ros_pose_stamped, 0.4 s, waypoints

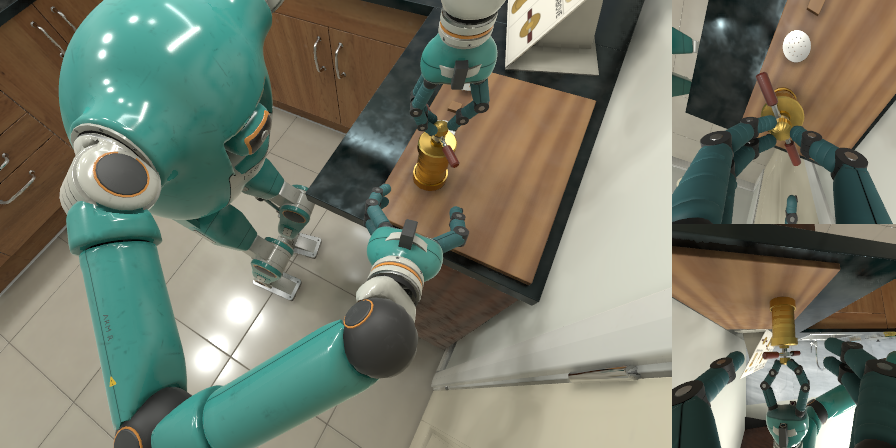R 498 -96 960, -3 89 -45, -100 -4 -1, 88, tips 0 -53 145, 12 52 147, -12 52 146. L 497 45 984, 1 0 -100, 97 23 1, 14, tips 0 15 145, 12 -16 146, -12 -16 146. Base. Camera 519 -351 1407, -25 38 -89, 93 36 -11
right_pose: {position: {x: 0.4984, y: -0.0960, z: 0.9596}, orientation: {x: -0.614, y: 0.591, z: 0.375, w: 0.365}}
right_gripper: {position: 0.0879}
right_thumb: {thumb_x: 0.0000, thumb_y: -0.0529, thumb_z: 0.1450}
right_index: {index_x: 0.0115, index_y: 0.0521, index_z: 0.1466}
right_middle: {middle_x: -0.0115, middle_y: 0.0521, middle_z: 0.1465}
left_pose: {position: {x: 0.4969, y: 0.0453, z: 0.9843}, orientation: {x: 0.619, y: 0.785, z: 0.002, w: 0.004}}
left_gripper: {position: 0.0138}
left_thumb: {thumb_x: 0.0000, thumb_y: 0.0152, thumb_z: 0.1449}
left_index: {index_x: 0.0115, index_y: -0.0159, index_z: 0.1458}
left_middle: {middle_x: -0.0115, middle_y: -0.0156, middle_z: 0.1456}
base: {forward: 0.0000, left: 0.0000, turn_left: 0.000}

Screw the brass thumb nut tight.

right_pose: {position: {x: 0.4983, y: -0.0962, z: 0.9598}, orientation: {x: -0.615, y: 0.591, z: 0.374, w: 0.365}}
right_thumb: {thumb_x: 0.0000, thumb_y: -0.0530, thumb_z: 0.1448}
right_index: {index_x: 0.0115, index_y: 0.0522, index_z: 0.1465}
right_middle: {middle_x: -0.0115, middle_y: 0.0526, middle_z: 0.1471}
left_pose: {position: {x: 0.4965, y: 0.0449, z: 0.9801}, orientation: {x: 0.888, y: 0.460, z: 0.001, w: 0.003}}
left_gripper: {position: 0.0000}
left_thumb: {thumb_x: 0.0000, thumb_y: -0.0008, thumb_z: 0.1379}
left_index: {index_x: 0.0115, index_y: -0.0044, index_z: 0.1413}
left_middle: {middle_x: -0.0115, middle_y: -0.0045, middle_z: 0.1413}
base: {forward: 0.0000, left: -0.0002, turn_left: 0.000}
